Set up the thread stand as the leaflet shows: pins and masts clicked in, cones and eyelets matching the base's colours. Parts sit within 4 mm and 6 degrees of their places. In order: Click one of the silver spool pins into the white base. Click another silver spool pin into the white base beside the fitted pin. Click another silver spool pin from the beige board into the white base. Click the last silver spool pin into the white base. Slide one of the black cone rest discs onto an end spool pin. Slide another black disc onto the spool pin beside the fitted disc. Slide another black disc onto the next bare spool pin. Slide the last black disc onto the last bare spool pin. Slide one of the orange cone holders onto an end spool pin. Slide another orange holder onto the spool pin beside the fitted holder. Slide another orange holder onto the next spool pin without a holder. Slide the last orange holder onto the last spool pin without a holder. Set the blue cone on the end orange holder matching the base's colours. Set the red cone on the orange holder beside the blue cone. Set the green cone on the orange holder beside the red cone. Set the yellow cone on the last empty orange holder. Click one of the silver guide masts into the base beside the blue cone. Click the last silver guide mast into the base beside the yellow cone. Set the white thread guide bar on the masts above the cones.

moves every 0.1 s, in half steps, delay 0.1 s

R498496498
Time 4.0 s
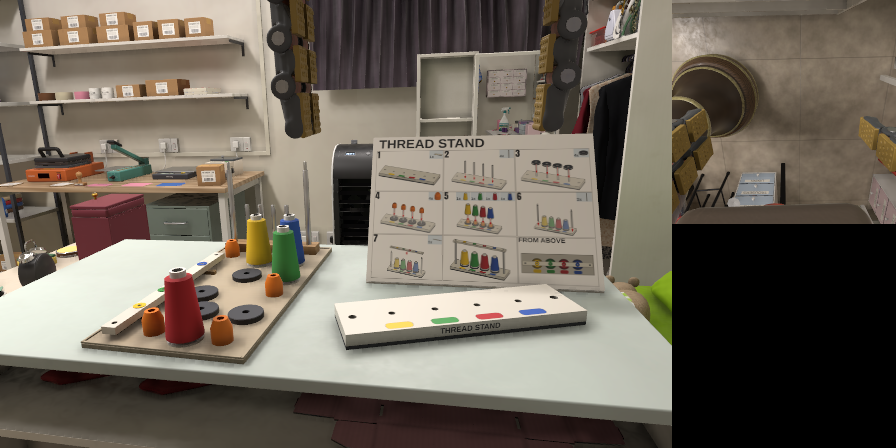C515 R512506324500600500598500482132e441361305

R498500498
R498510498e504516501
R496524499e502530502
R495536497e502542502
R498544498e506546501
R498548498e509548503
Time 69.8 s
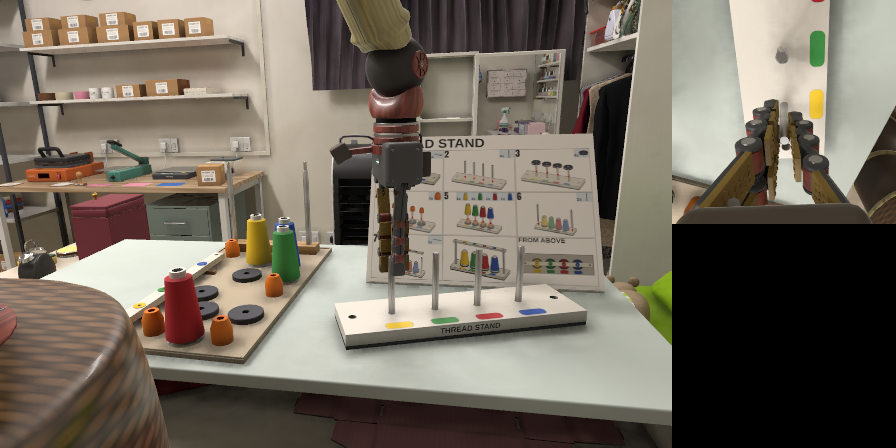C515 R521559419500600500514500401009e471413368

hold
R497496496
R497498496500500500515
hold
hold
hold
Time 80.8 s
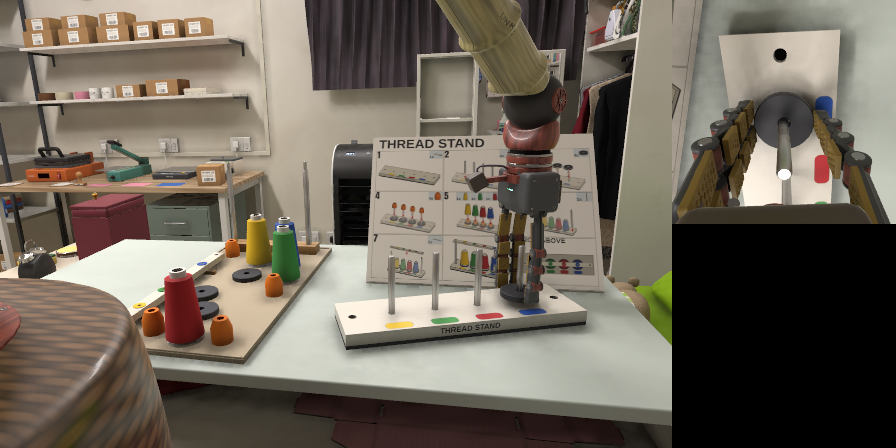C515 R571573425500600500513500401056e500444374

hold
hold
hold
R498496498500500500515
hold
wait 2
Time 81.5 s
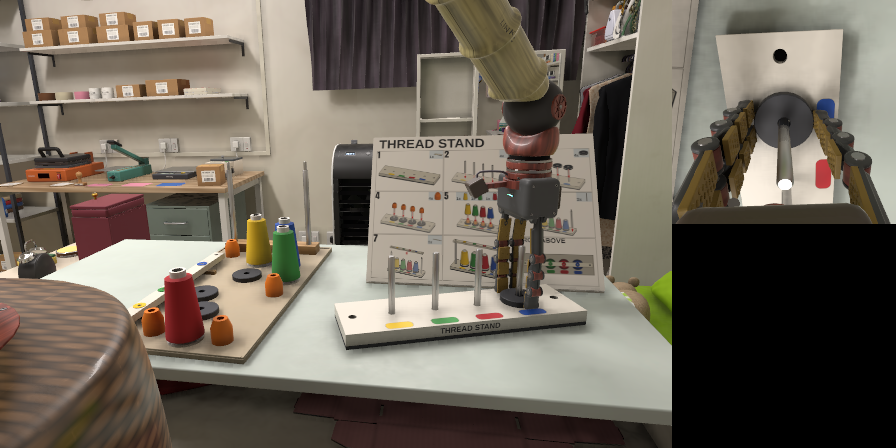C515 R571574425500600500513500401058e500445374

hold
hold
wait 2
R498484498
R498464498
R498434498
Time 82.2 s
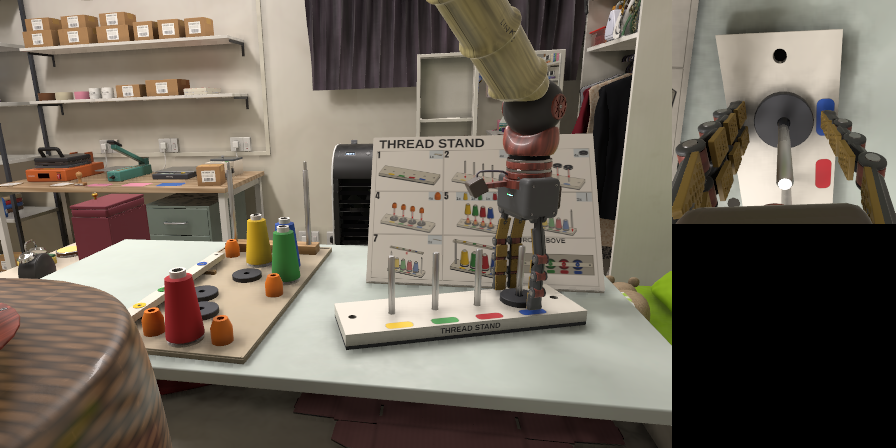C515 R571574425500600500513500401072e500444374

R496408499
R486396502
R467402509500498500500
R443424521500494500500
R416454532498490502500
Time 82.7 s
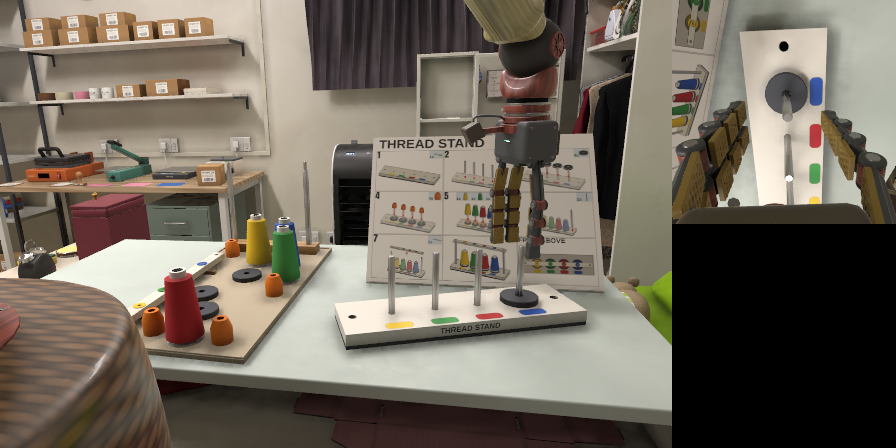C515 R568552426501600501514500401072e494430371

R399476541498488502500
R395484541500488500500
R393486540500488500500
R393488540500486502500
R395488541500486502500
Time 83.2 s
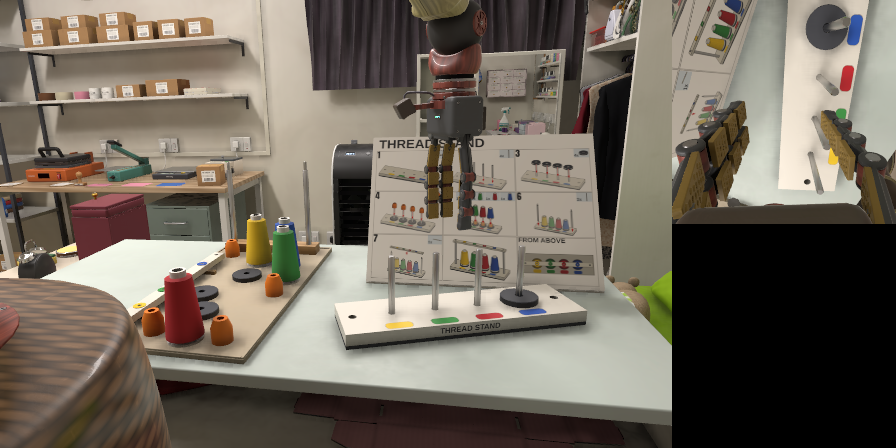C515 R542545437501600500524500403072e479419374

R395488541500486502500
R395488541500484502500
R395486541500484502500
R393488540500484502500
R393488540500484500500
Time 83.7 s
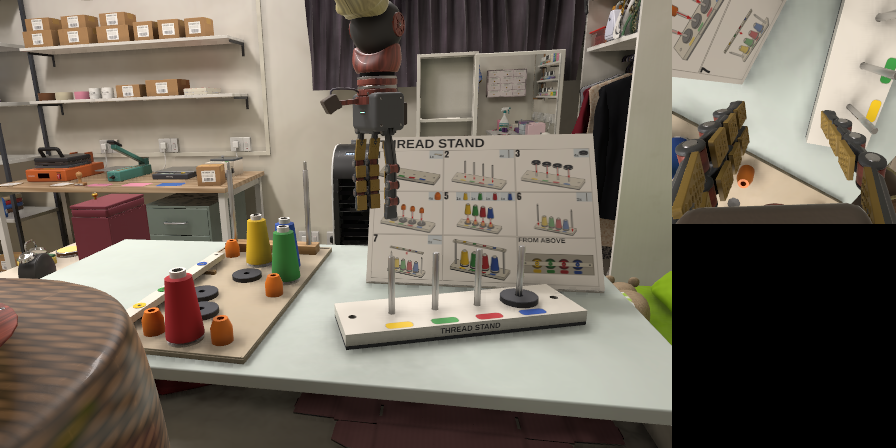C515 R514542449500600500538500407072e464413378

R395488539500486500500
R395488541500486502500
R395488541500486502500
R395488541500486502500
R395492541502486502500
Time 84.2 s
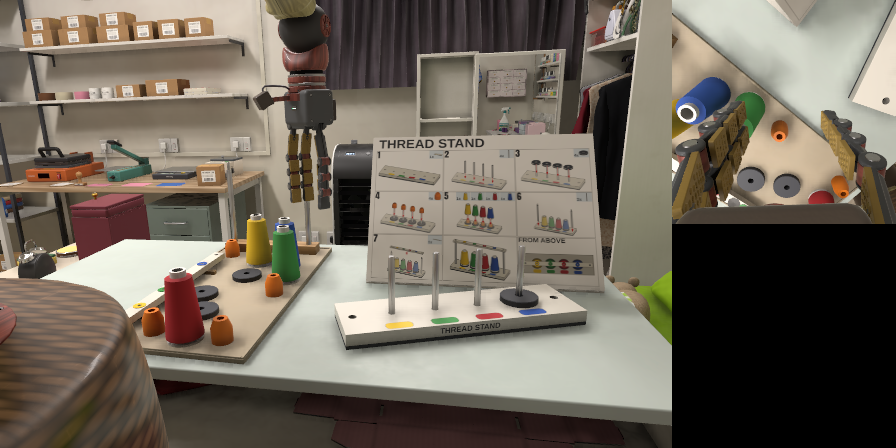C515 R486540460501600499550499413072e450410382

R397500541502486502500
R403518538500488502500
R414544534500490502500
R435574525500494502500
R459594513
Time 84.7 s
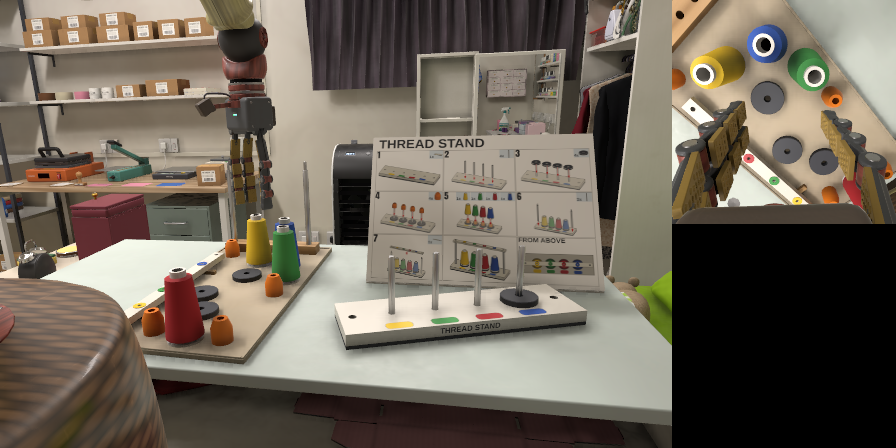C515 R460544471501600500560499420072e439413389

R483596505
R498586498
R504562497
R503538495
R501516496
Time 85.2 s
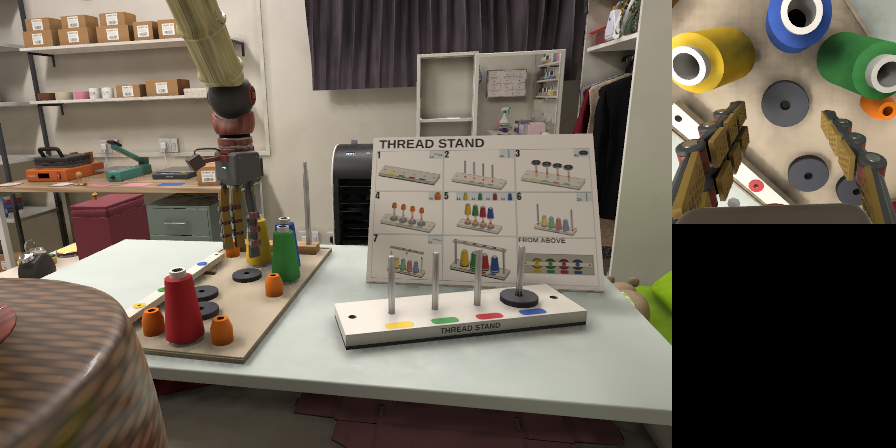C515 R454567474500600499561499421072e438426399

hold
R502498498
hold
hold
hold
hold
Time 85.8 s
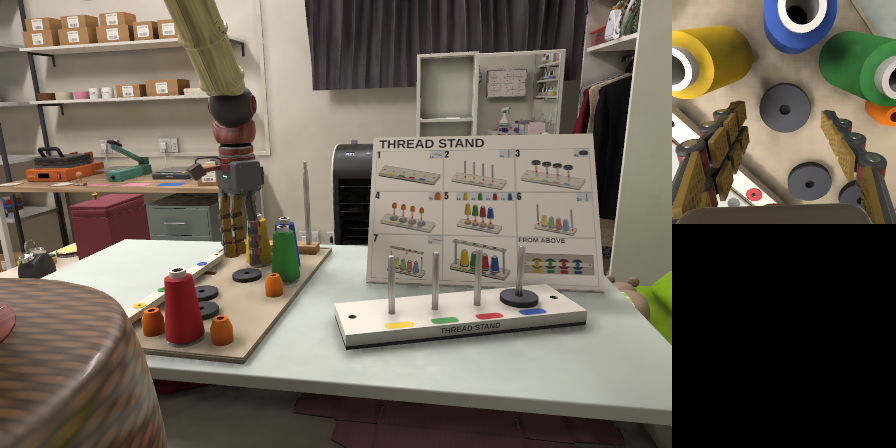C515 R454570474500600500561500421072e438427400

R506496497
hold
hold
hold
R501514496
R499532496
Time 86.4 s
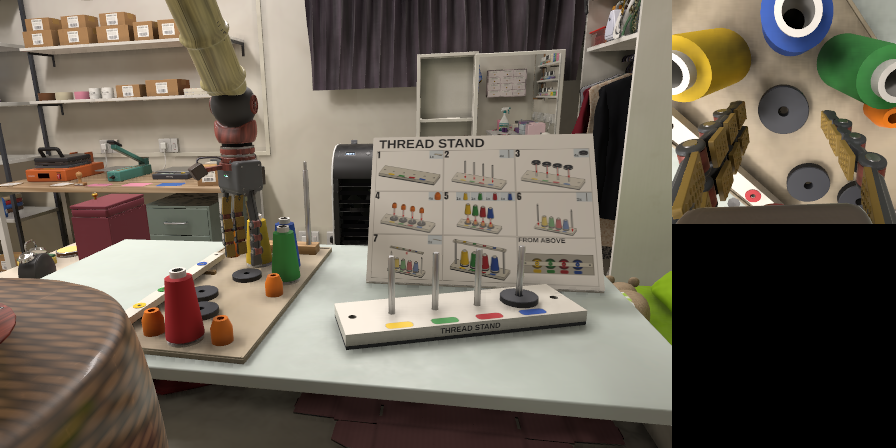C515 R454570474500600500561500421072e439427400

R499538496
R500530500
R502516498
hold
R502494498
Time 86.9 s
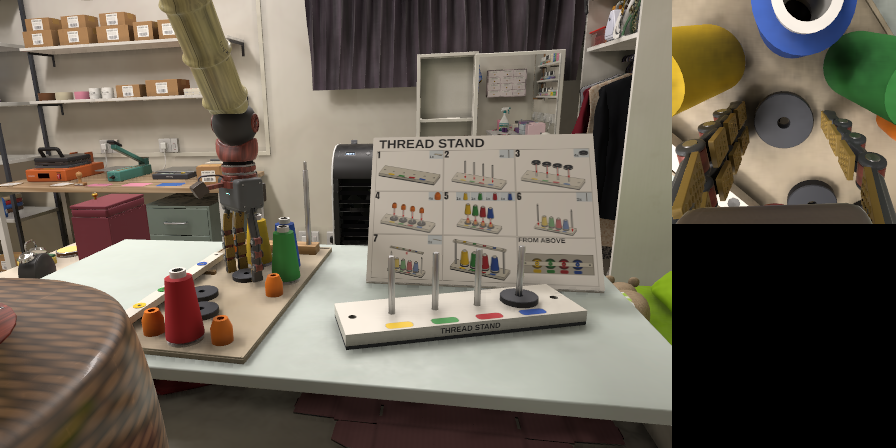C515 R454578474500600500561500421072e439433403

R502496498500500500481
hold
hold
hold
hold
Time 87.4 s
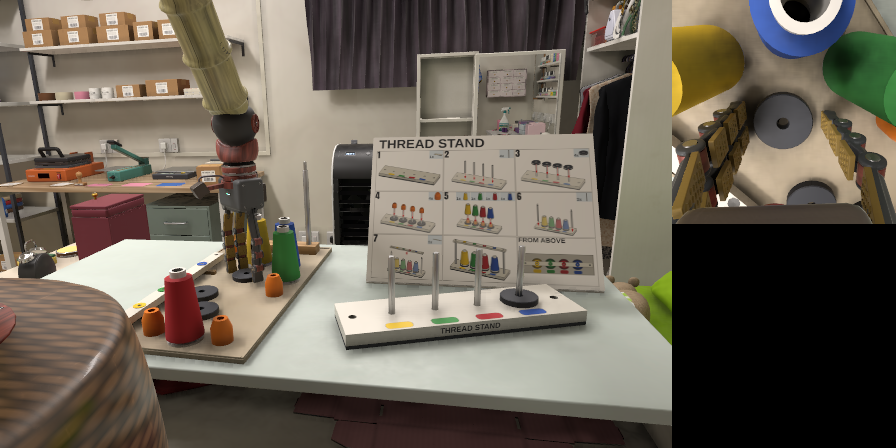C515 R454578474500600500561500421071e439433403

hold
hold
hold
hold
R500498498502500500495
hold
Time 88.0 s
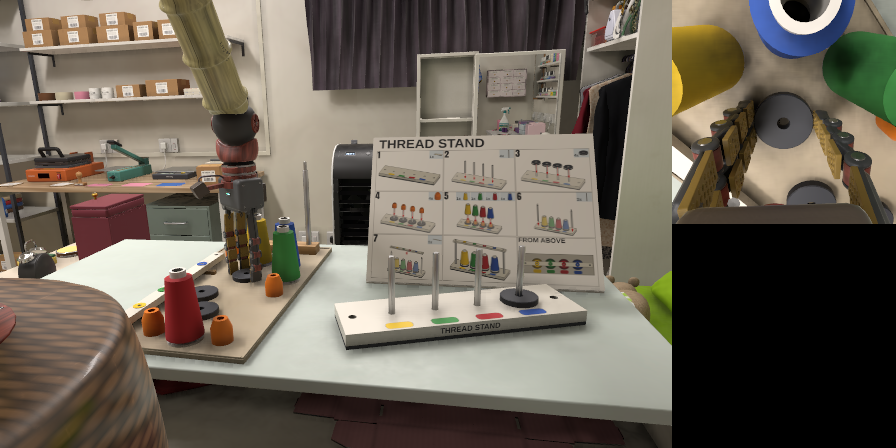C515 R454578474500600500561500421056e439433403

hold
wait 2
R502498498500500500500
hold
hold
R502478498
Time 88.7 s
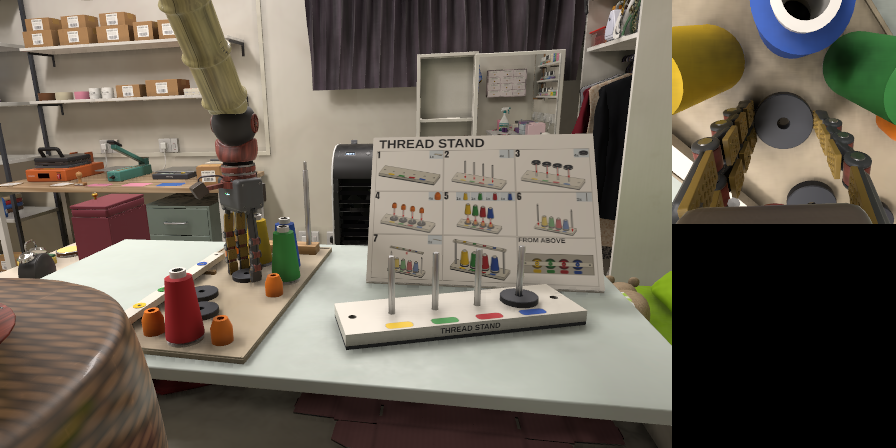C515 R454578474500600500561500421056e439432403

R500456498
R500426498
R501408496
R504394497
R510394496
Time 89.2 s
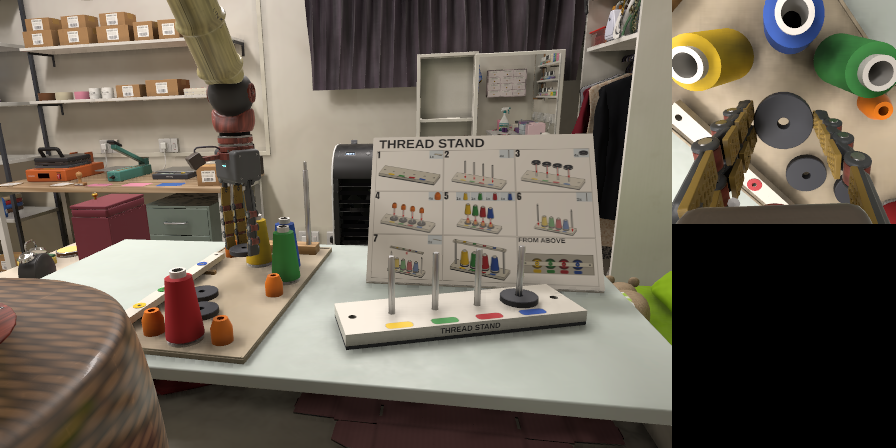C515 R454562473500600501561500421056e438424397

R526398488
R543408479498502500500
R566428467498506500500
R582450456500512500500
R591474451500516500500
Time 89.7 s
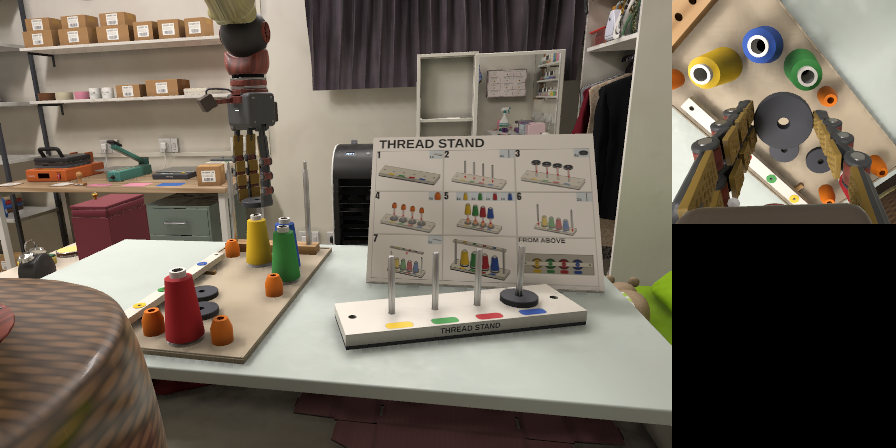C515 R465539468500600500558500419056e440411386

R594490452500516500500
R596500452498514500500
R595502450498514498500
R593500450500516498500
R593500450500516498500
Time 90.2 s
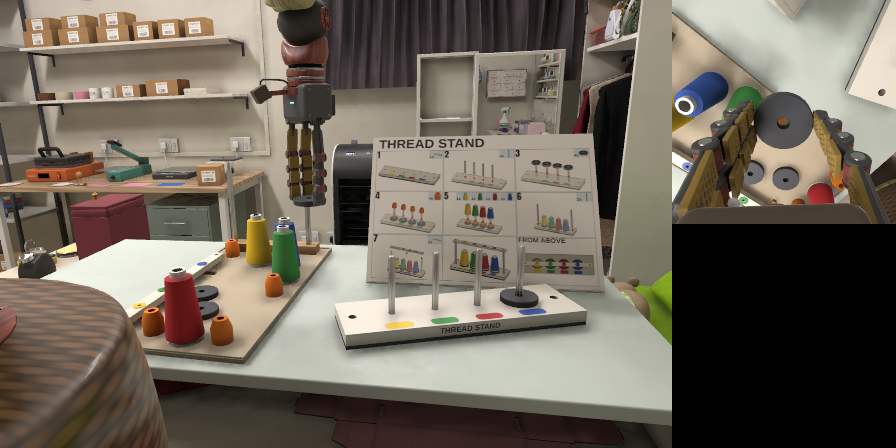C515 R491538455499600500546500411056e451408379

R593500449500516498500
R593500450500516498500
R594500452500516498500
R591500451500516498500
R591500451500516498500
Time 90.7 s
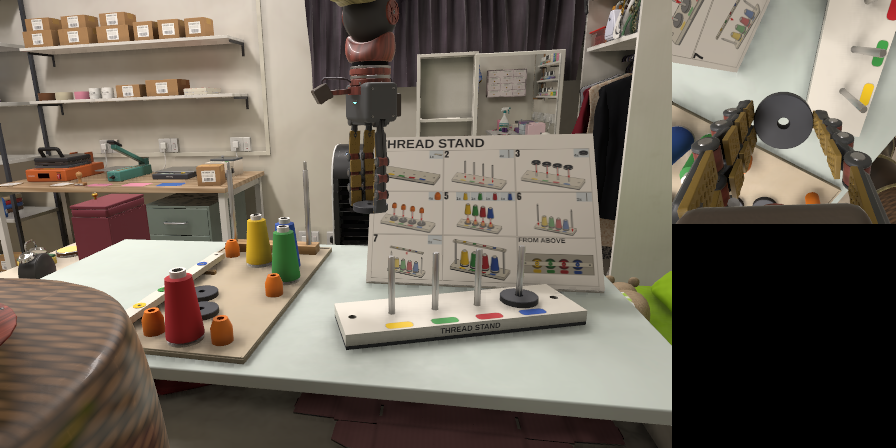C515 R516539442499600500532500405056e463410373

R591500451500516498500
R591500451500514498500
R589500451500514498500
R588502453500514498500
R580506457500512498500
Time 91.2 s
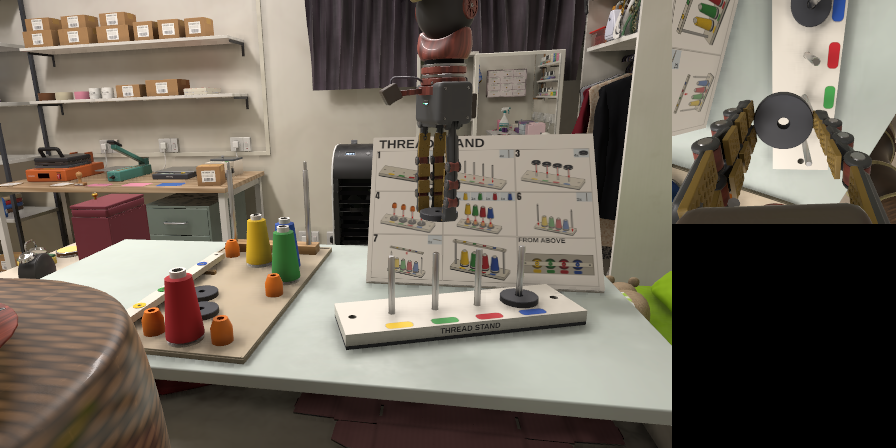C515 R542540429500600500518500402056e476414369

R560520468
R535534478500504498500
R513532490
R502518498
R498504498
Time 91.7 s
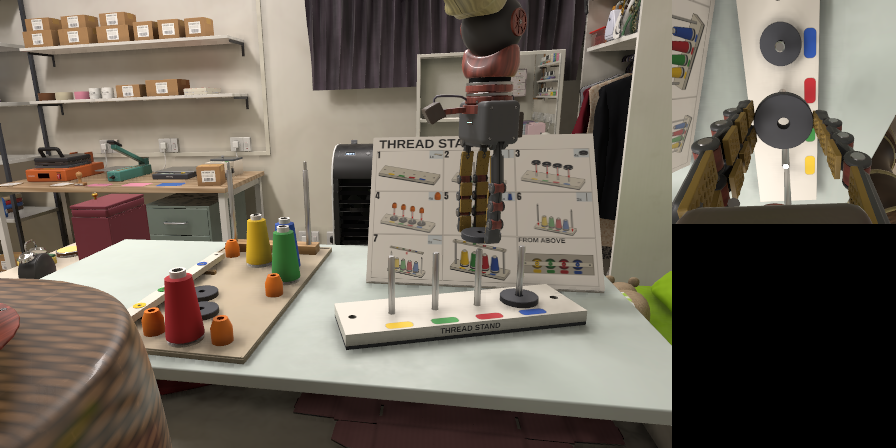C515 R554547423500600500513500401056e485420367

hold
R498496498
hold
hold
R498496498
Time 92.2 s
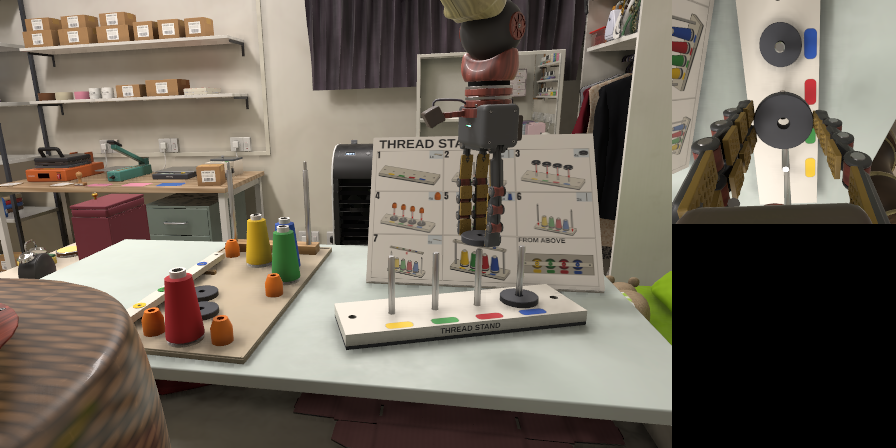C515 R554548423500600500513500401056e485420368

R496496499
R494494499
hold
hold
hold
R498506498
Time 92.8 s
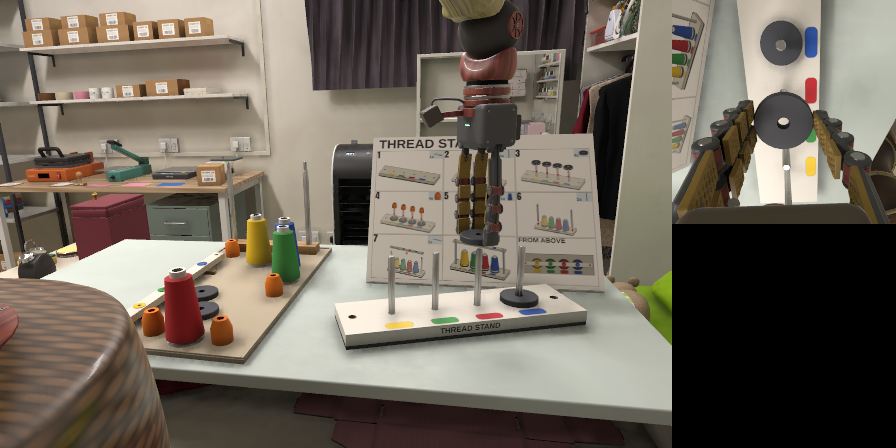C515 R553548423500600500513500401056e485420368

R498516498
R497522496
R500522498
R498532498
R498548498
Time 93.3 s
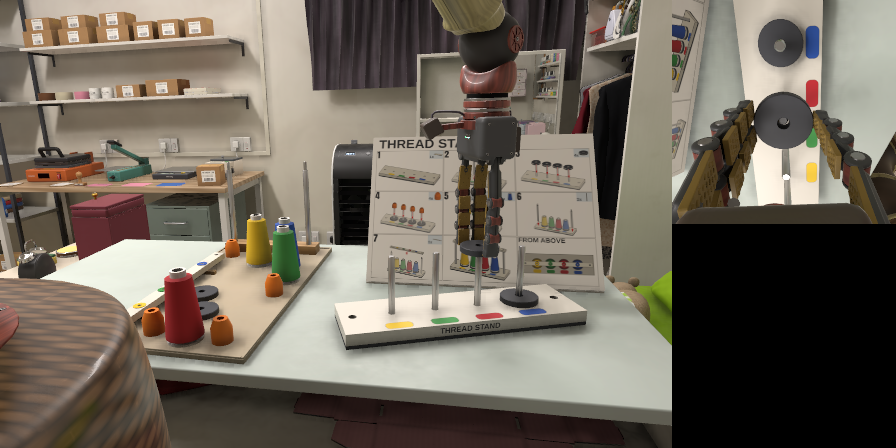C515 R553553423500600500513500401056e486423369

R496562499
R498566498
R497556496
R498540498
R498528498
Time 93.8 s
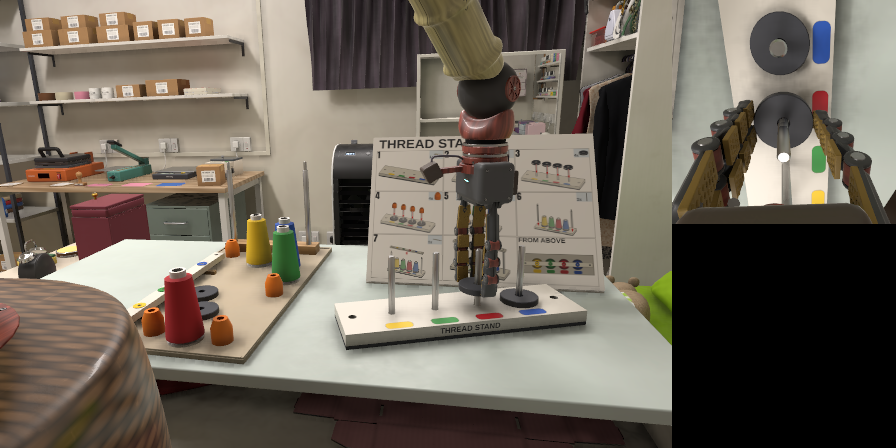C515 R553569423500600500513500401056e491432372

R498522498
hold
R498500498
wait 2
R498498498500500500516
hold
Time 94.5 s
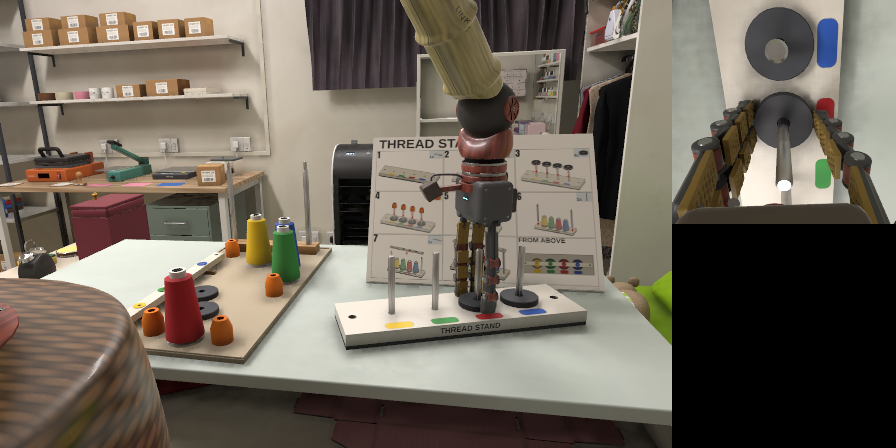C515 R553574423500600500513500401056e492435373

hold
R498496498
hold
hold
R498486498
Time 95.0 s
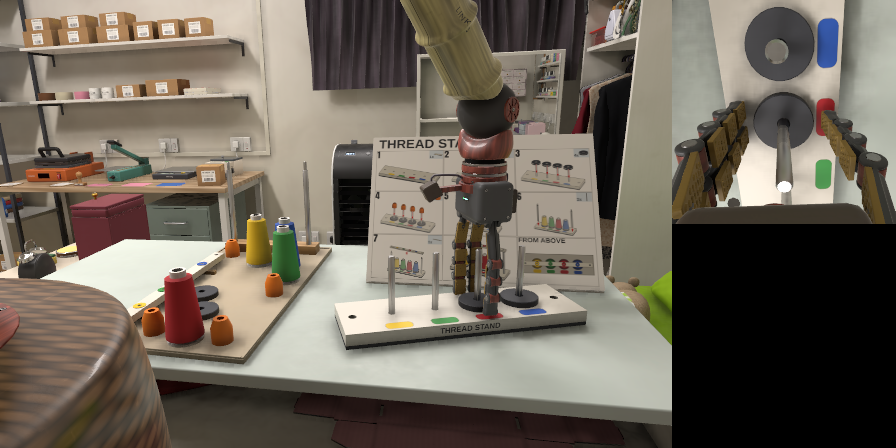C515 R553574423500600500513500401072e492435373

R498466498
R498440498
R496418499
R489414496
R474430490500502500500
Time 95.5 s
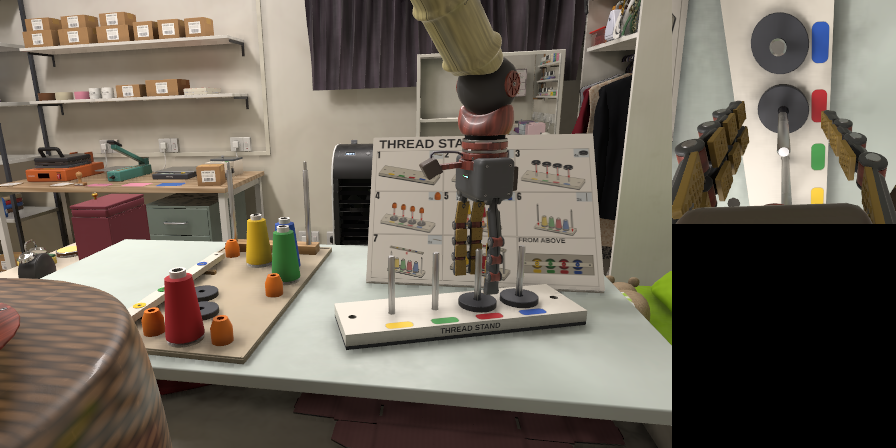C515 R553564423501600500513500401072e489428371

R449460484500506502500
R422484478498508502500
R403498475498508500500
R395502478500510500500
R391504489500510500500
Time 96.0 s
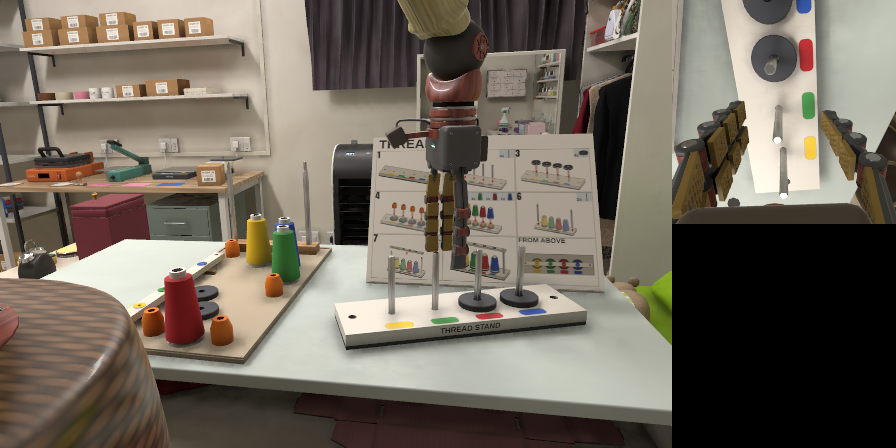C515 R538555419500600500508500400072e478416366

R393506501498510502500
R393506515498512502500
R394504523500516502500
R395504529500518502500
R396504533500518502500
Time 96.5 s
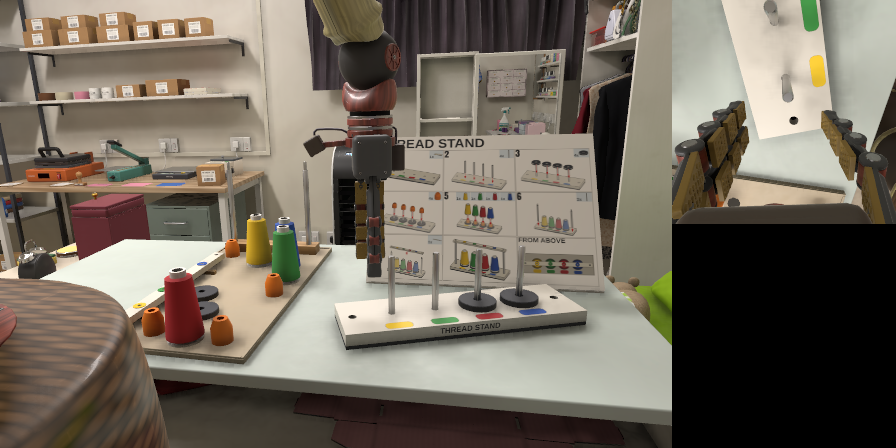C515 R509557421501600500497500400072e464409367

R397506537500516500500
R399504539500516500500
R399504541500516502500
R402504544502516502500
R402504544502514502500
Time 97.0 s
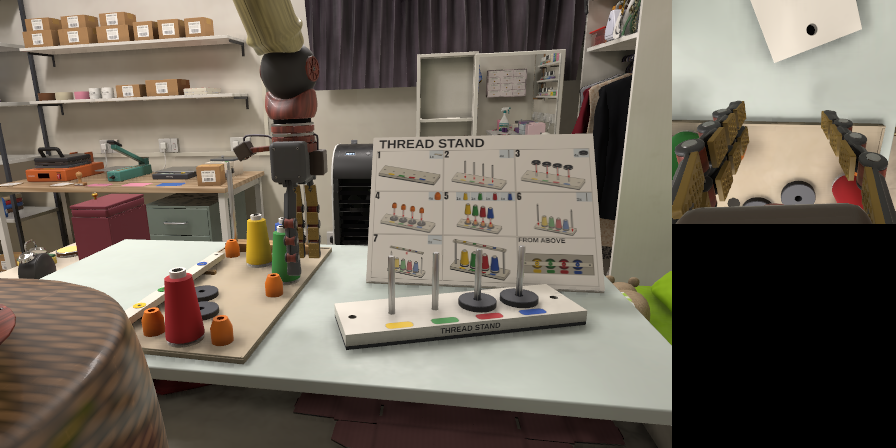C515 R482559431501600499481500402072e451408373

R402504544500512502500
R402504544500512502500
R402504546502514502500
R404506544502512502500
R407508541500510502500
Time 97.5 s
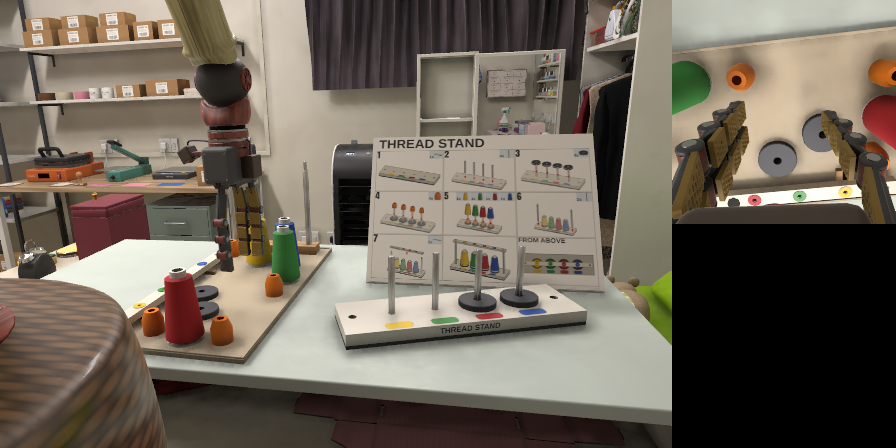C515 R455561443501600500468500405072e438410380

R423518537500508502500
R448532527502506502500
R472536513
R490526504
R500512500
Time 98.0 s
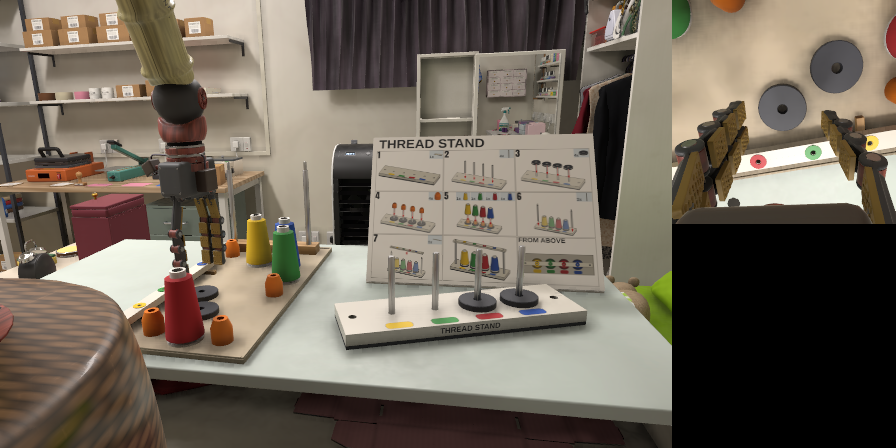C515 R437568452501600500462500407072e429416388

R502504498
hold
hold
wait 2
R504496497
R506496497
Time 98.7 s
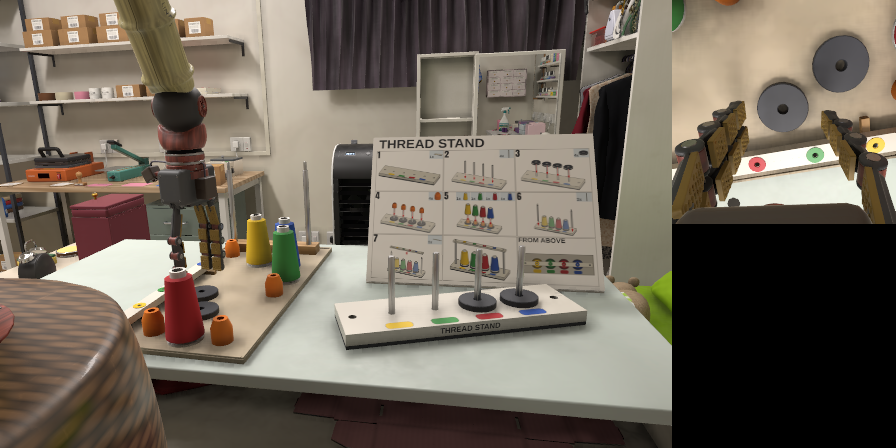C515 R437570452500600500462500407072e429417389

R506498497
hold
hold
hold
R500512498
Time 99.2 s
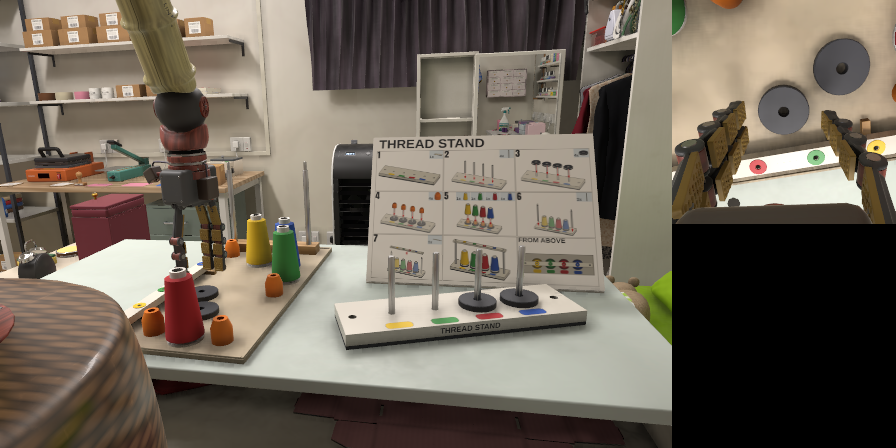C515 R437570452500600500462500407072e430417389

R500530500
R502536498
R502530500
R502516498
hold
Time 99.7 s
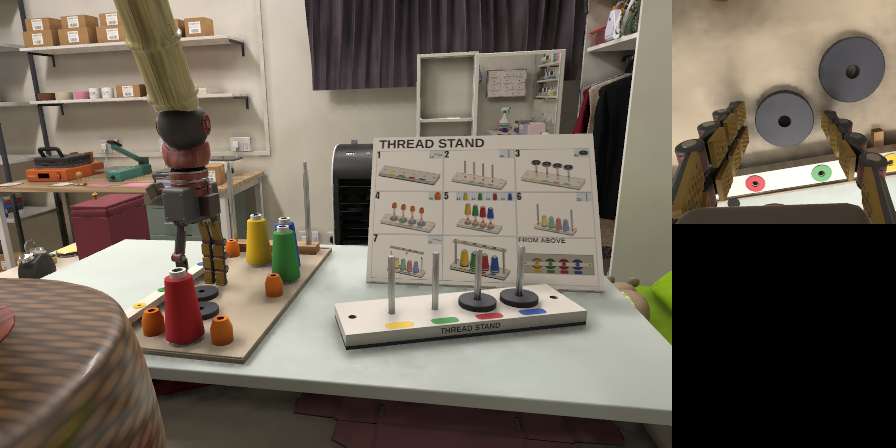C515 R437578452500600500462500407072e430422393

hold
R502496498500500500480
hold
R502498498
hold
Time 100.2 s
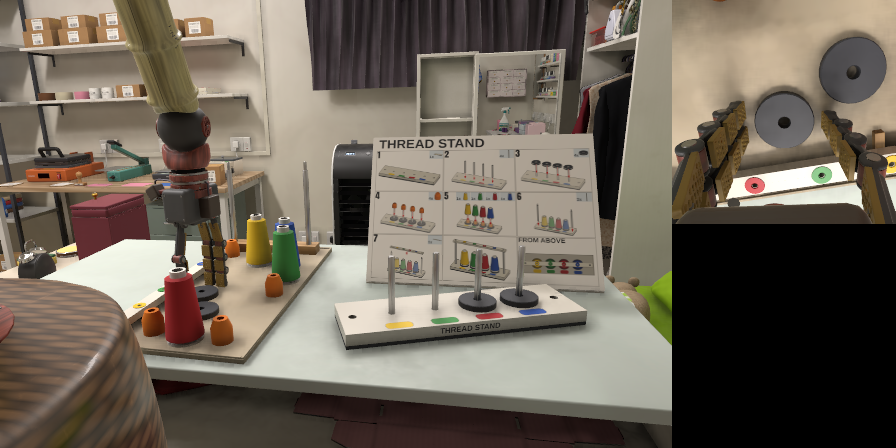C515 R437578452500600500462500407072e430422393

hold
hold
hold
hold
hold
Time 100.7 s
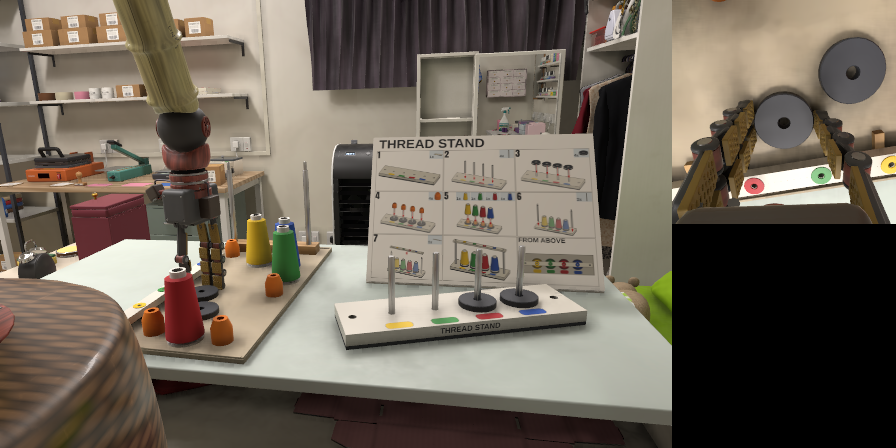C515 R437578452500600500462500407057e430422393

R502498498500500500495
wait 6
R502476498
R508454497
R525430492500498502500
R546422482500496502500
R573432476500492500500
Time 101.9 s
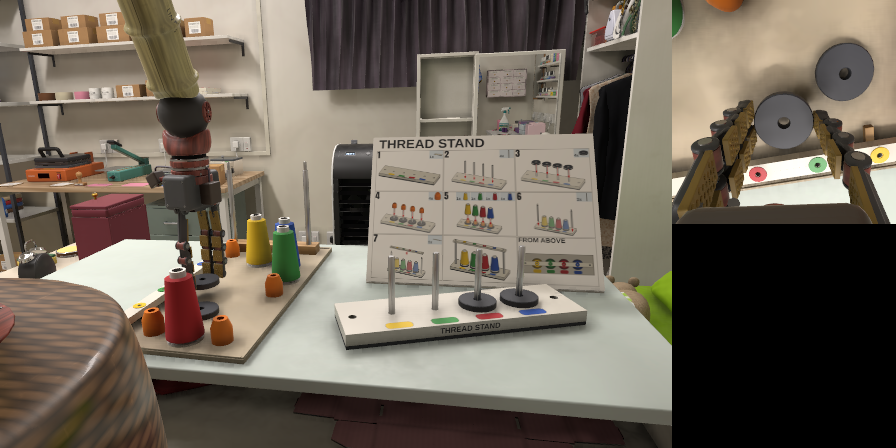C515 R439570451500600500463500407056e431417389

R594454469498488500500
R604468467498484500500
R606472467500484498500
R604472467500484498500
R604472465500482498500
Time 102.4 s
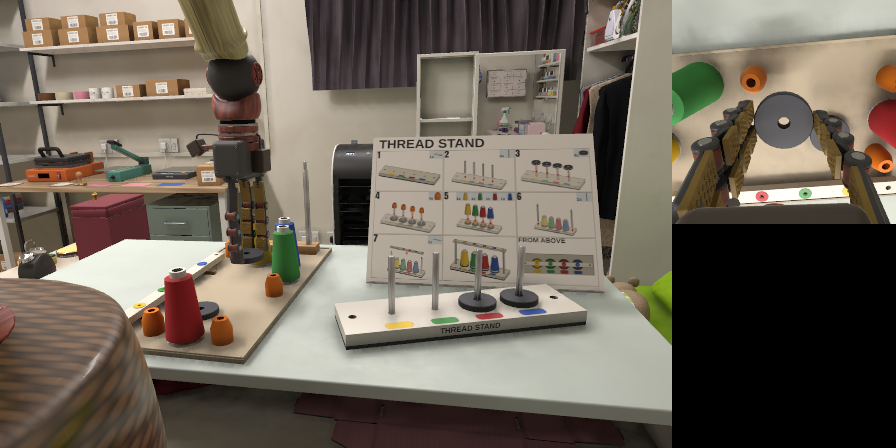C515 R463558444499600500473500404056e442409379

R606472465500482498500
R606474465500482498500
R604472467500482498500
R604474467500482498500
R604472467500482498500
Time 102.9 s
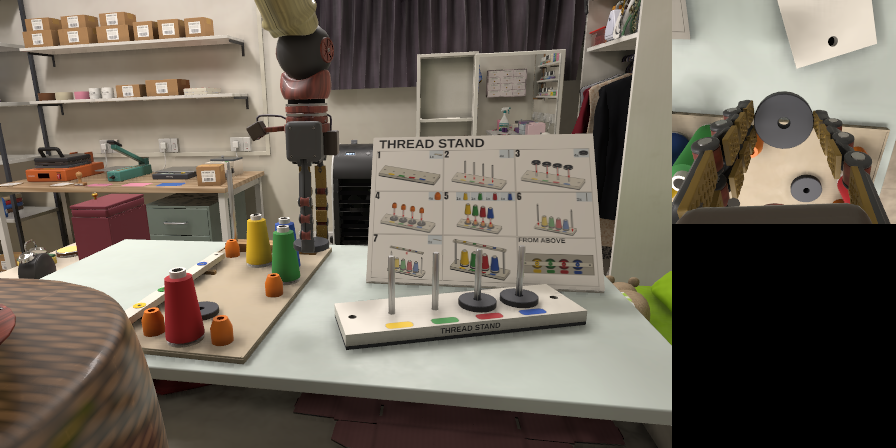C515 R492551435499600500490500401056e454407371

R602472465500482498500
R602472467500482498500
R602474465500484498500
R600476468500486498500
R593478471500488498500
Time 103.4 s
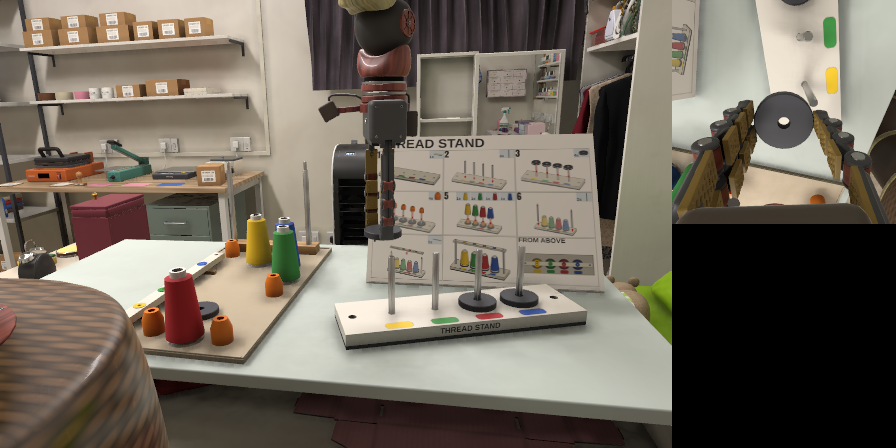C515 R520545426499600500506501400056e466408366

R567500477498490498500
R544520485
R519526493500498498500
R503520495
R497508496
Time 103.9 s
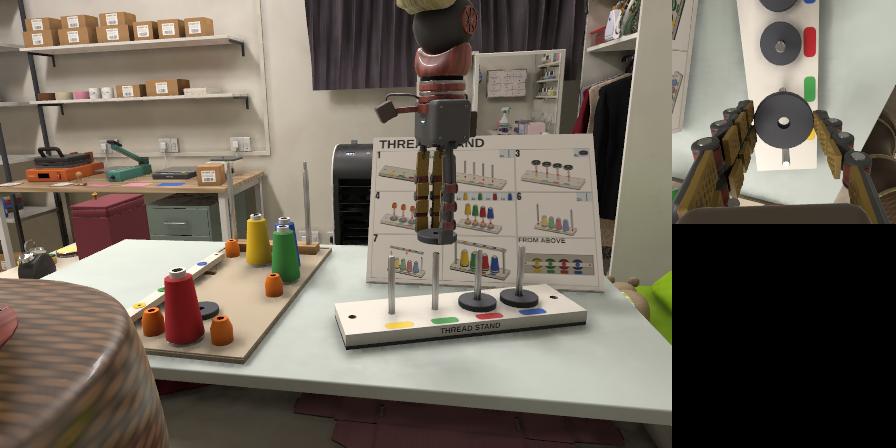C515 R537547421499600500513500401056e475413365

hold
hold
hold
hold
hold
R496494501
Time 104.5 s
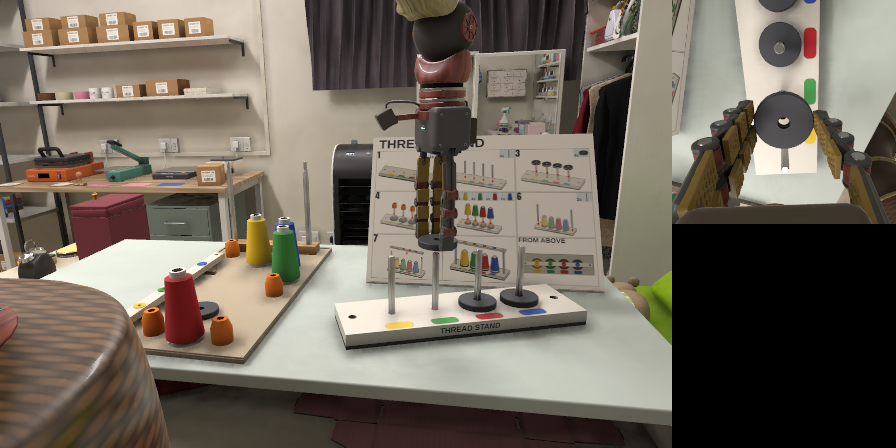C515 R537548421500600500513500401056e476413365

R494494499
R494496499
hold
hold
R500506498
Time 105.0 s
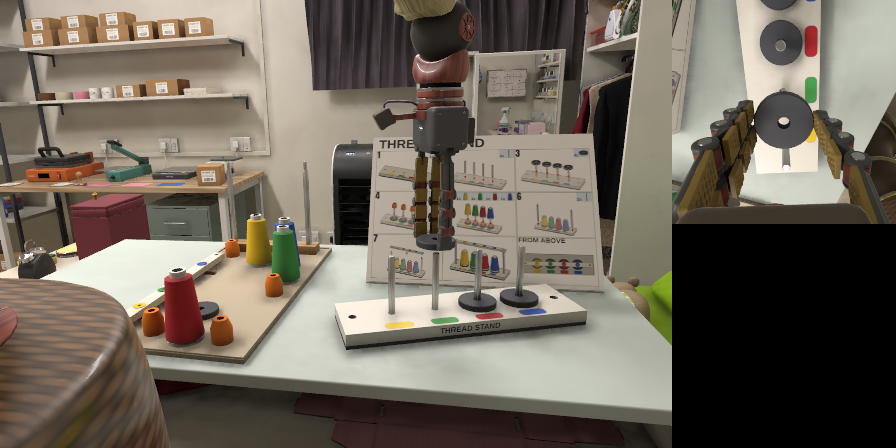C515 R536548421500600500513500401056e476413366

R500514498
R498520498
R498522498
R498534498
R498546498
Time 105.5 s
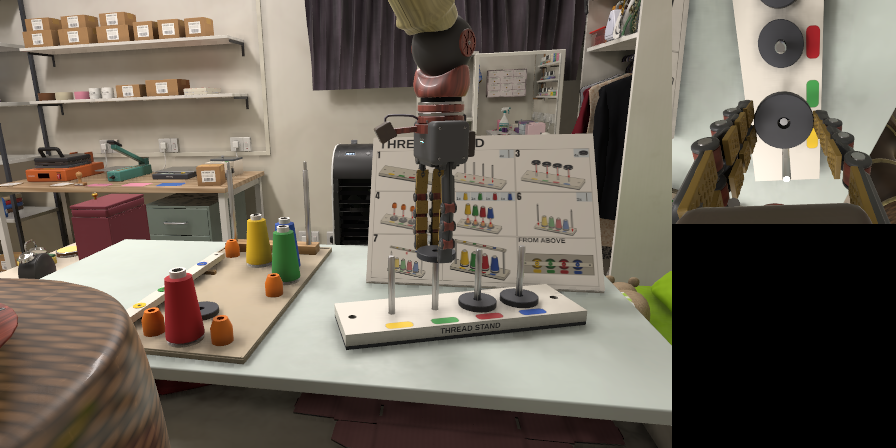C515 R536554421499600500513500401056e477416367

R498560498
R498564498
R498554498
R498540498502500498500
R495530497
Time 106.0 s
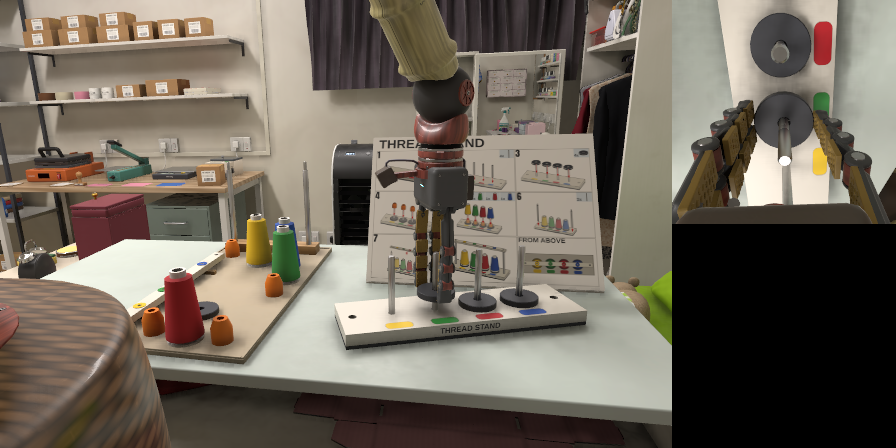C515 R537570421499600500513500401056e482424371

R495522497
R498510498
hold
hold
R498496498500500500515
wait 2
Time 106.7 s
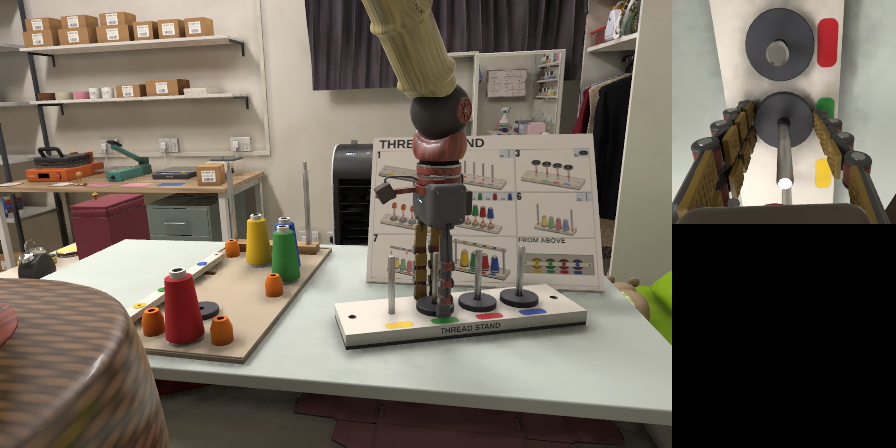C515 R536574421500600500513500401056e483428373

hold
hold
hold
hold
hold
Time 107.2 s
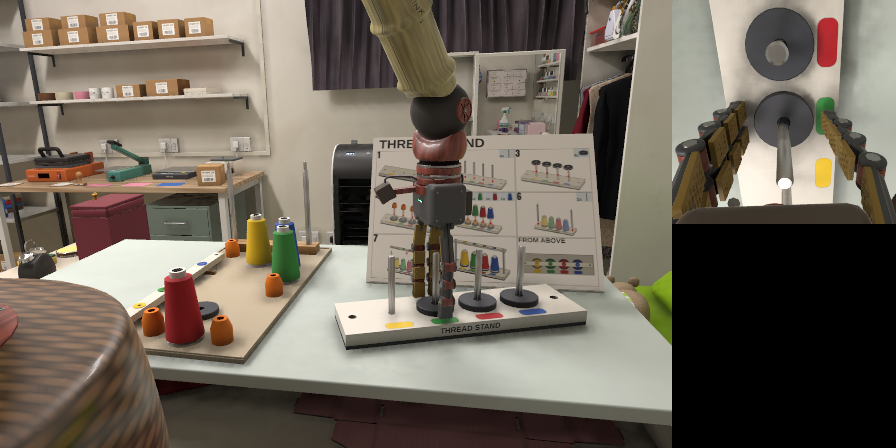C515 R536574421500600500513500401072e484428373

R498494498
R498476498
R498454498
R498428498
R495414497
R483422495500498500500
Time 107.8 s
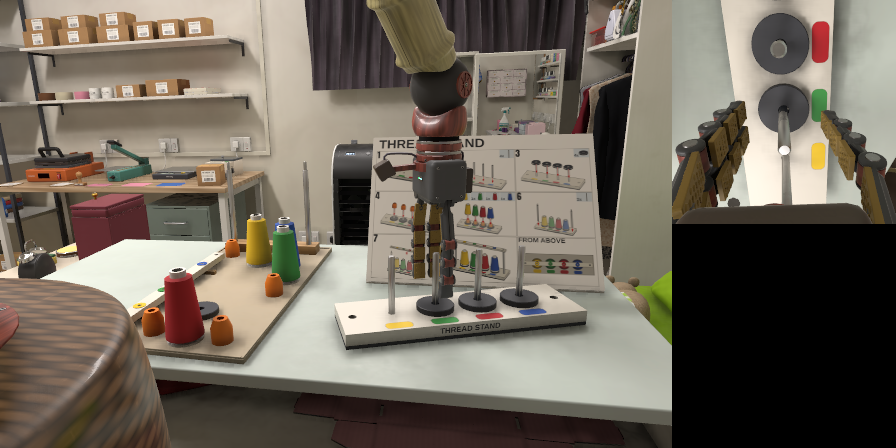C515 R536563421500600500513500401072e481422370

R462446490
R435474486498494500500
R412494482498490500500
R397504476500490500500
R395504474500490502500
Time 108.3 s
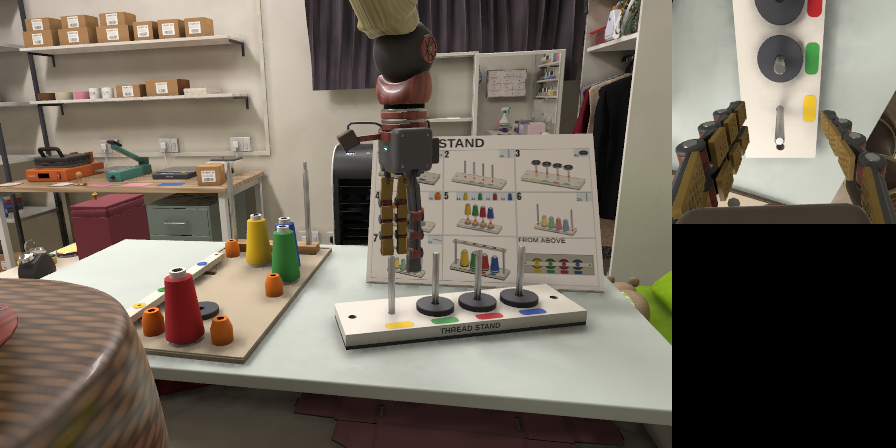C515 R521555418501600500519500402072e470411365

R393506477500488502500
R392508485500486502500
R392508493500486502500
R393506501500486502500
R392506511500486500500
